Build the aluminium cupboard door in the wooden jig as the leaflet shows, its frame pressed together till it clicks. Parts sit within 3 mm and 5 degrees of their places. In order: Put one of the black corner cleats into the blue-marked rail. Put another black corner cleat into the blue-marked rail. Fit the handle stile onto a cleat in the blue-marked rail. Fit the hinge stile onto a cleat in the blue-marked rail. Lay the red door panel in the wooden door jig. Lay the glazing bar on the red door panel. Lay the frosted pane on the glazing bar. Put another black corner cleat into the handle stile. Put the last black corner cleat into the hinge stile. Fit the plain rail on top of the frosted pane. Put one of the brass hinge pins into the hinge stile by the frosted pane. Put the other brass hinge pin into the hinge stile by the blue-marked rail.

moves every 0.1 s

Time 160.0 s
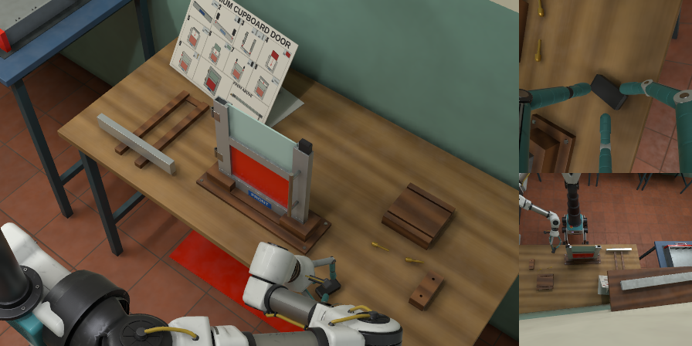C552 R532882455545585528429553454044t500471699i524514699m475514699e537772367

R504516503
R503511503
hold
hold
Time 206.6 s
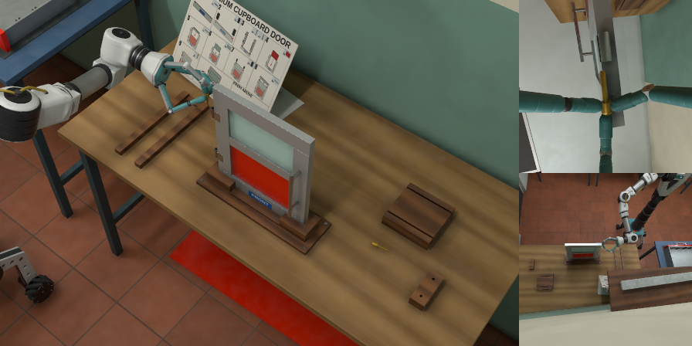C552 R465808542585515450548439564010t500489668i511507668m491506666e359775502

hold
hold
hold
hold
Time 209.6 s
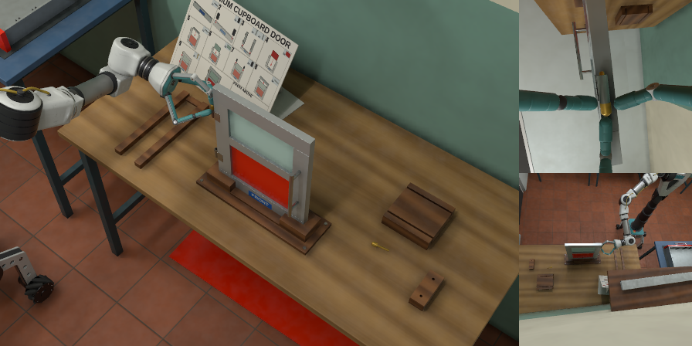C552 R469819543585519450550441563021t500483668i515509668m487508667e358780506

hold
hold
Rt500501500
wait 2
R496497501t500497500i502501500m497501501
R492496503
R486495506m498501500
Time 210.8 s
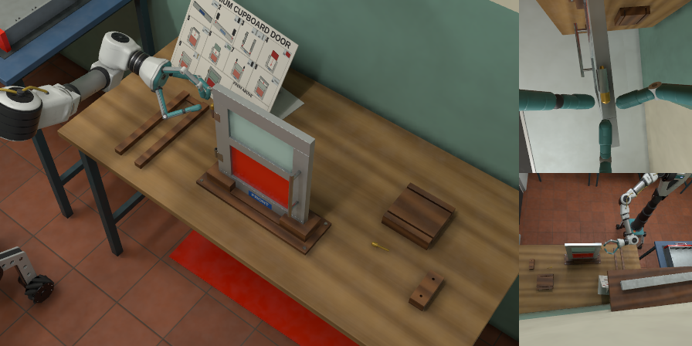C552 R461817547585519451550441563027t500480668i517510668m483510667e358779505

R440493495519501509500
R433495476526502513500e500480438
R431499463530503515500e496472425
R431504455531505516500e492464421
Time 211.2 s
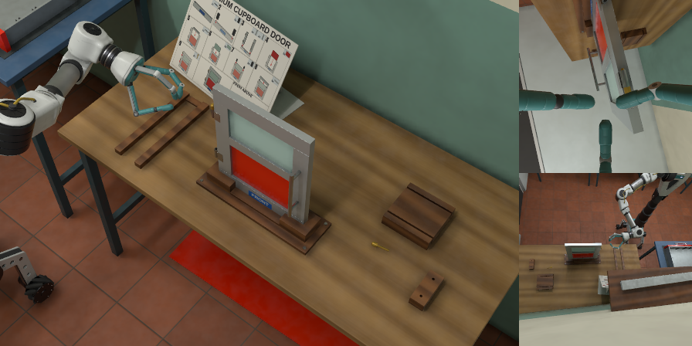C552 R445818546583535456555434551027t500480668i517510668m483510667e357775489

R433508451531507517500e487455419
R436511451530508518500
R439514451530509519500
R443517455529511520500
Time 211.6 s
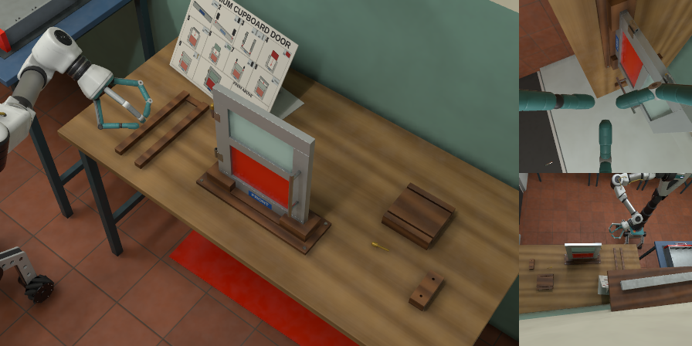C552 R422823531571563469570432522027t500480668i517510668m483510667e352760466

R447520458529512521500
R452523464528513523500
R458525469527514523500
R466525477524513522500
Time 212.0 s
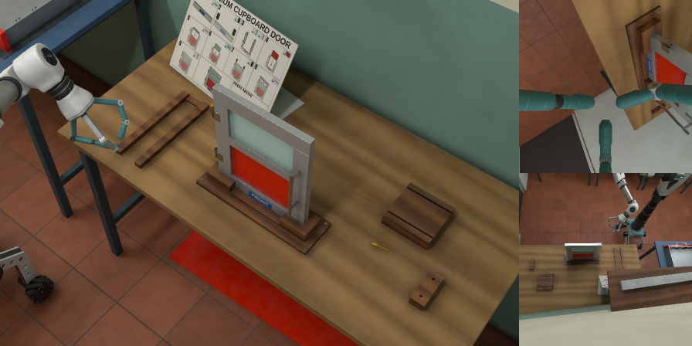C552 R406832520552584484584446494027t500480668i517510668m483510667e343739450

R474523484520512519500
R482518491515509515500
R489513495511507511500
R494507498
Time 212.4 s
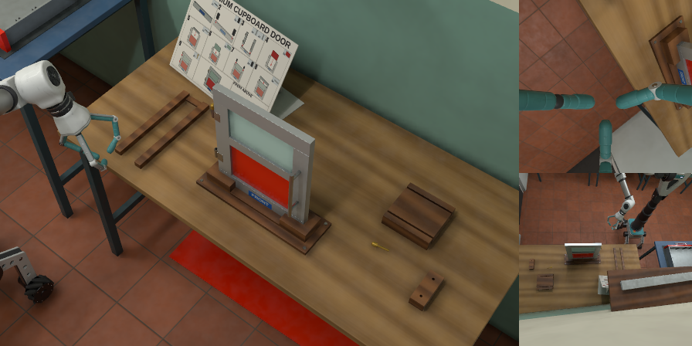C552 R399839517537593495590463477027t500480668i517510668m483510667e338731445

hold
hold
hold
R498499500
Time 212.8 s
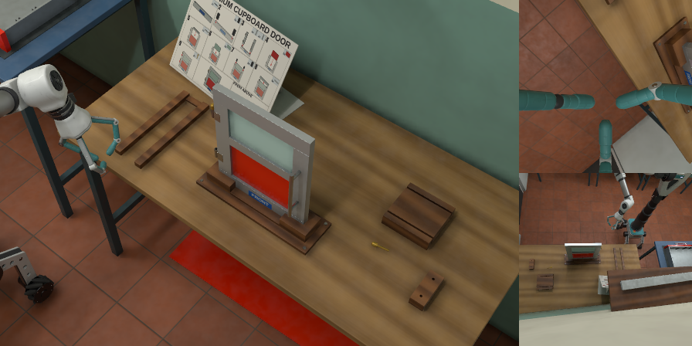C552 R398840517533594498591467473027t500480668i517510668m483510667e338730445

hold
hold
hold
R498499500
R498500500
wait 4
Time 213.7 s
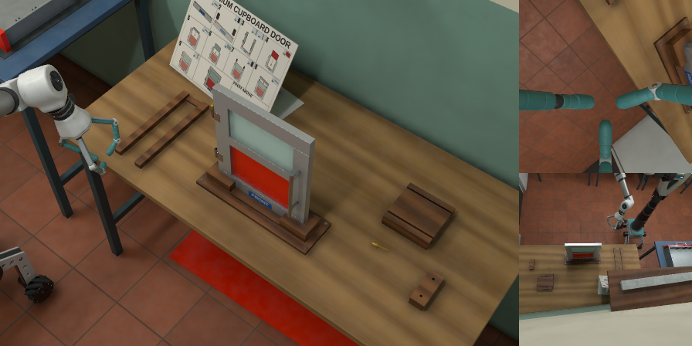C552 R398841517533594498591467473027t500480668i517510668m483510667e338730445

B500499500
B501495500
B503489500
B504483500
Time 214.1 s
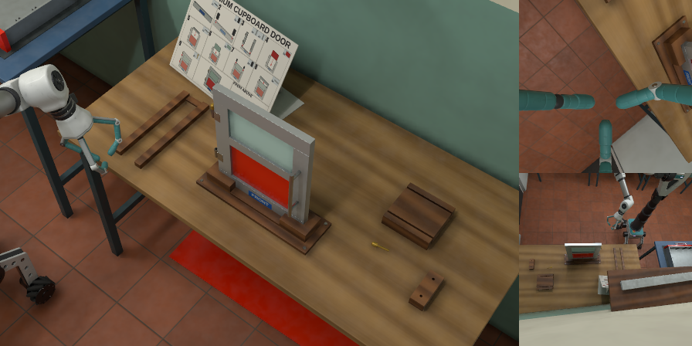C552 R400840516534594497590467473027t500480668i517510668m483510667e340730444

B505477500
B507471500
B508466500
B509462500
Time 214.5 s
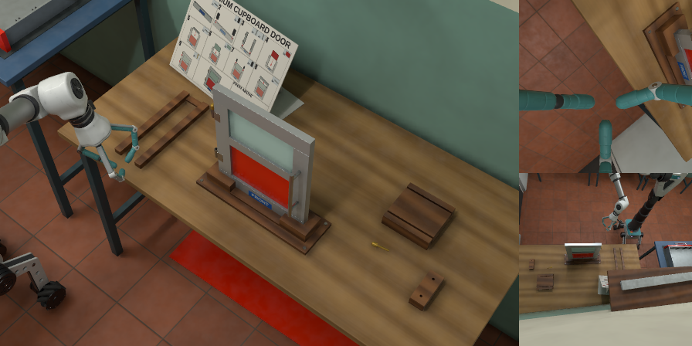C552 R410841511533594498591467473027t500480668i517510668m483510667e350730439

B510457500
B512453500
B512448500
B513445500
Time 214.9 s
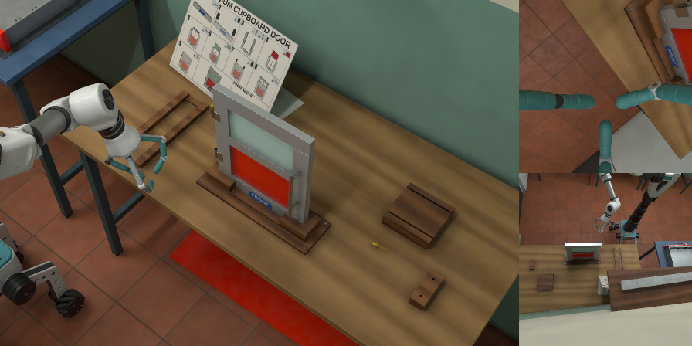C552 R431841502533594498591467473027t500480668i517510668m483510667e368730431

B514441500
B515438500
B515436500
B515435500
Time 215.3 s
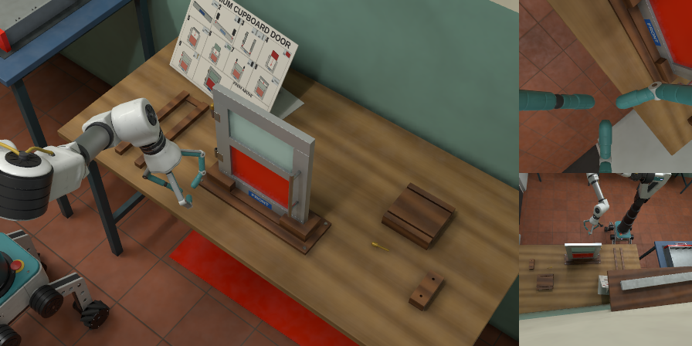C552 R452841492533594498591467473027t500480668i517510668m483510667e392730420

B516433500
B516432500
B516432500
B516432500
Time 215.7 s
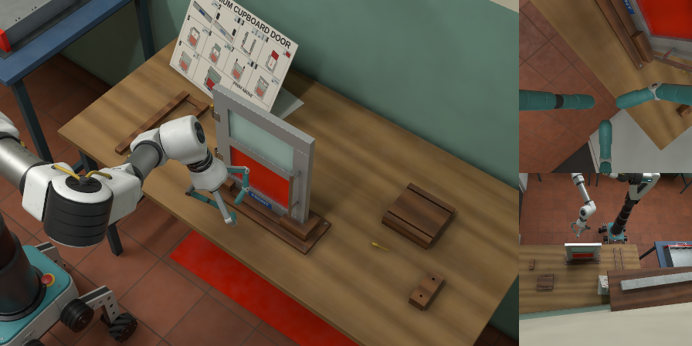C552 R481841478533594498591467473027t500480668i517510668m483510667e418730407

B516433500
B516434500
R498498500 B515436500
R498498500500500500500 B515439500
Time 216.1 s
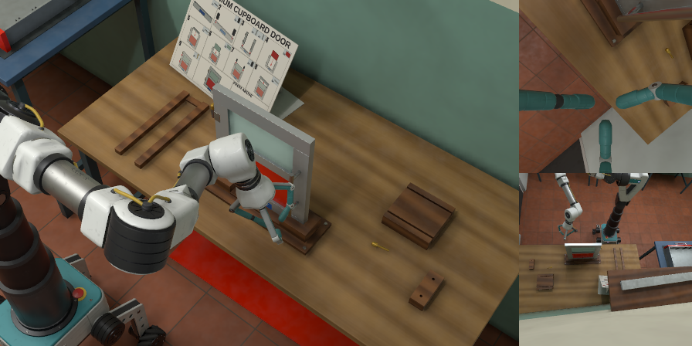C552 R507841466533594498591467473027t500480668i517510668m483510667e444730396

R498498500 B514442500
B513445500
B512448500
B511452500
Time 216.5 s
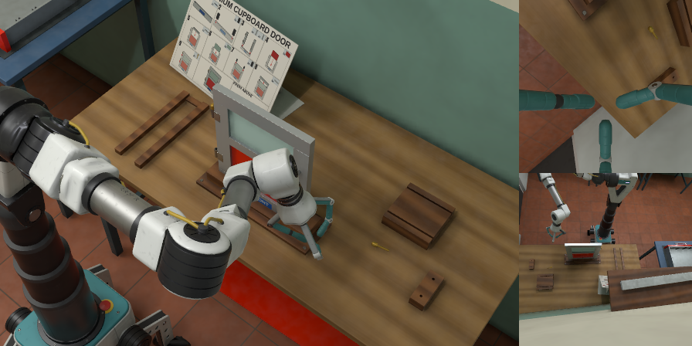C552 R527841456533594498591468473027t500480668i517510668m483510667e465730385

B510456500
B509461500
B508467500
B507472500
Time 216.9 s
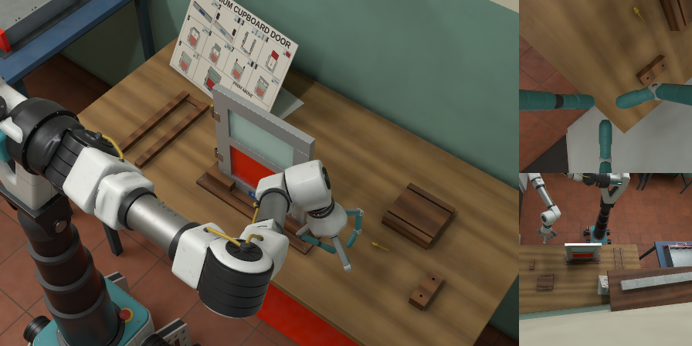C552 R541841450533594498591468473027t500480668i517510668m483510667e481730378

B506478500
B504483500
B502489500
hold
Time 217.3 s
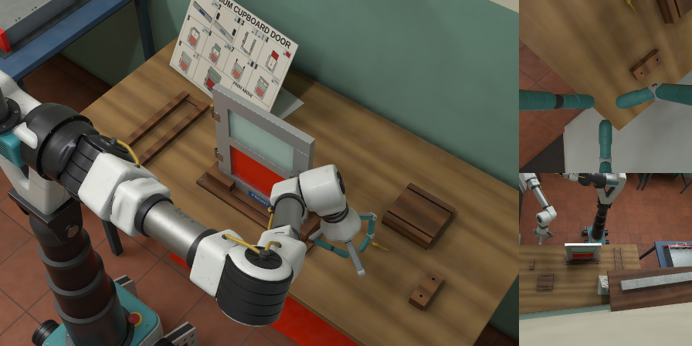C552 R548841447533594498591468473027t500480668i517510668m483510667e488730375

hold
hold
hold
hold
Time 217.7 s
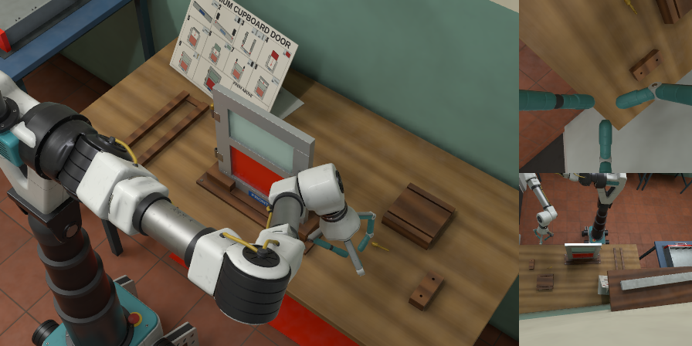C552 R547840447533594498591467473027t500480668i517510668m483510667e488730375

hold
hold
hold
hold
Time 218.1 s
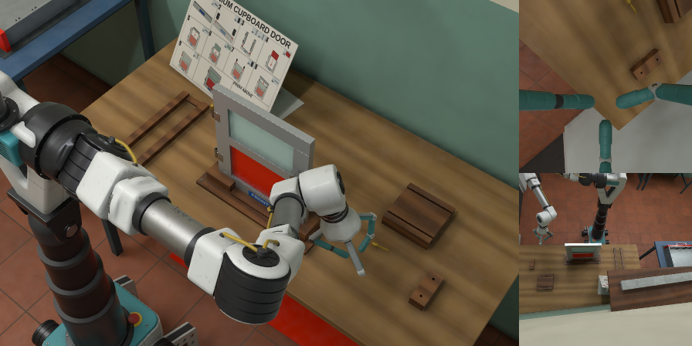C552 R548841447533594498591467473027t500480668i517510668m483510667e488730375

R497503500502502503500
R496508501505504506500
R497517504509506510500
R499524509511508513500
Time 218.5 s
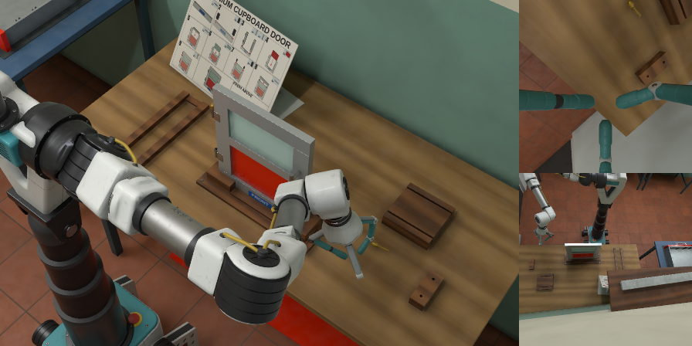C552 R547844448527596502591475468027t500480668i517510668m483510667e488731375

R504532519512509514500
R510537530511508514500
R517539541508506510500
R523538548
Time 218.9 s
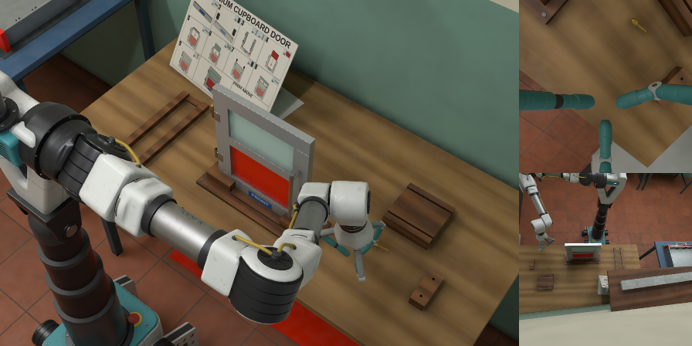C552 R550856457514598511591491458027t500480668i517510668m483510667e493739379

R527536553
R529534555
R530534555
R531533554
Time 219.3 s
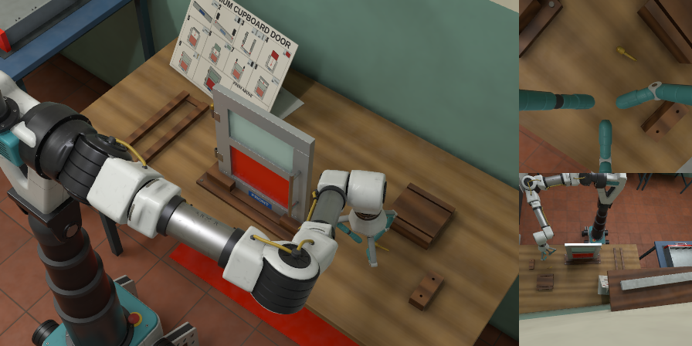C552 R558866471513598512590493458027t500480668i517510668m483510667e501758392

R528531547
R523529539
R516524528500500498500e505527535
R509519518
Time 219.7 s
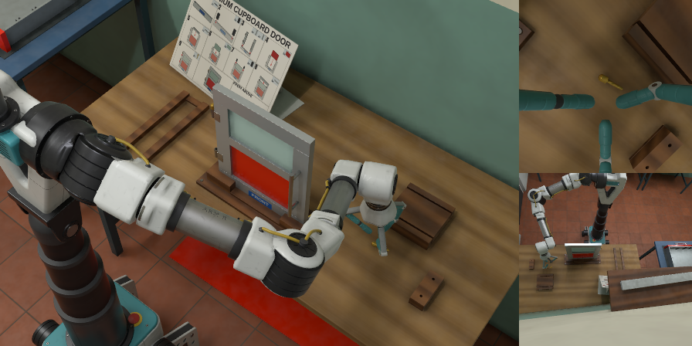C552 R567876484513599512590493458027t500480668i517510668m483510667e505771407

R504511509
hold
hold
hold
hold
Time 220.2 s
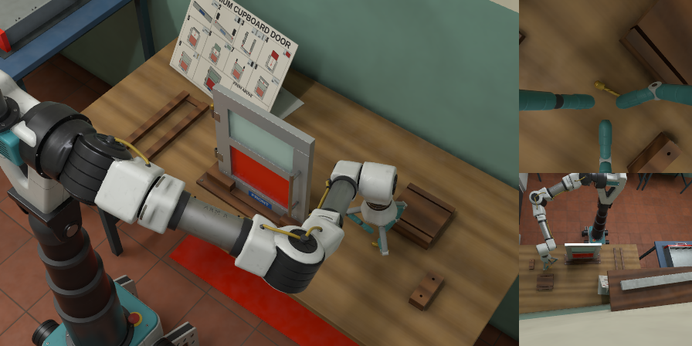C552 R569879487514598512590492458027t500480668i517510668m483510667e505773410

R498512504500501500500
R497525507
R497535508500501499500
R498537507500501499500
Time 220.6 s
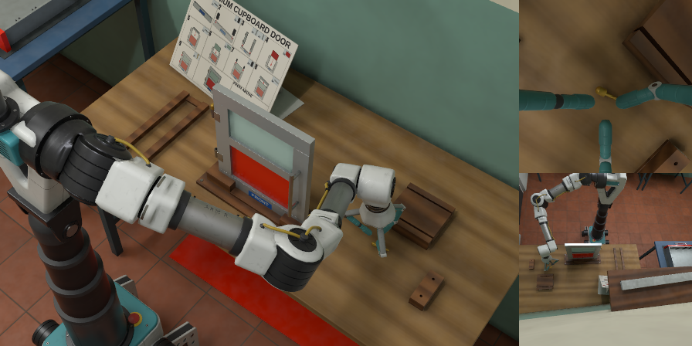C552 R568885488514598511590492457027t500480668i517510668m483510667e505777413

R498532506
R498526506
R498520504
R498514503
